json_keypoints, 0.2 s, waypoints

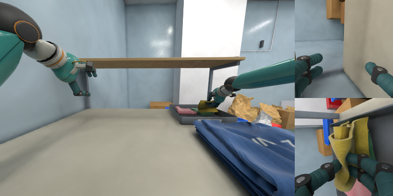R 806 -498 108, 83 -18 -53, -52 8 -85, 4, tips 0 -11 145, 12 10 145, -12 10 145. L 624 186 233, 89 -12 -43, -43 7 -90, 69, tips 0 44 145, 12 -42 146, -12 -43 146. Base. Head -6 9. Camera 194 -9 235, 98 -10 -15, -10 -99 0
{"right": {"points": [706.7, -476.1, 171.2, 812.4, -499.1, 117.8, 799.9, -497.2, 97.5], "thumb": [0.0, -11.2, 144.5], "index": [11.5, 9.7, 145.1], "middle": [-11.5, 9.8, 145.1]}, "left": {"points": [516.9, 200.9, 285.4, 605.0, 189.4, 193.1, 643.2, 182.8, 273.8], "thumb": [0.0, 44.0, 145.4], "index": [11.5, -42.3, 146.4], "middle": [-11.5, -42.8, 146.5]}, "base": [0.0, 0.0, 0.000], "head": [-0.101, 0.150]}

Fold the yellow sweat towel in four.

{"right": {"points": [703.9, -475.9, 170.0, 807.1, -498.5, 112.2, 796.1, -496.8, 95.5], "thumb": [0.0, 0.7, 138.9], "index": [11.5, 2.1, 142.0], "middle": [-11.5, 2.1, 142.1]}, "left": {"points": [517.1, 200.8, 285.3, 605.1, 189.4, 192.8, 643.5, 182.8, 273.7], "thumb": [0.0, 44.3, 145.4], "index": [11.5, -42.7, 146.4], "middle": [-11.5, -43.1, 146.5]}}
